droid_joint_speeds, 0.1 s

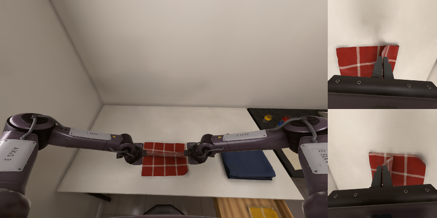R joints 76 39 -125 103 -32 -41 50, 455 -157 922, 43 1 -90, -90 -2 -43, 2. L joints 76 34 -125 102 -35 -42 58, 452 144 919, 42 1 -91, 91 2 42, 2. Torso joints 933. Base. Head 0 46. Camera 138 0 1645, 69 0 -72, 0 -100 0

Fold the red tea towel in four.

[-0.28, 0.03, -0.06, -0.01, 0.49, -0.31, -0.33, 0.97, -0.24, 0.02, -0.09, 0.02, 0.42, -0.33, -0.25, 0.97, -0.003, 0.000, 0.000, 0.00, 0.00, 0.00]
